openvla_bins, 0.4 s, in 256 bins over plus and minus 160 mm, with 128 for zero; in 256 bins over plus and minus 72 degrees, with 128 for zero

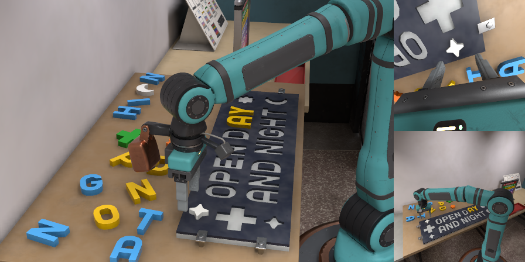R -17 135 1135, 1 88 47, -30 45 -84, 66. Base. Camera 718, 0 -88 -47

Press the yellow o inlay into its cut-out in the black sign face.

52 130 130 128 171 151 152 128 128 128
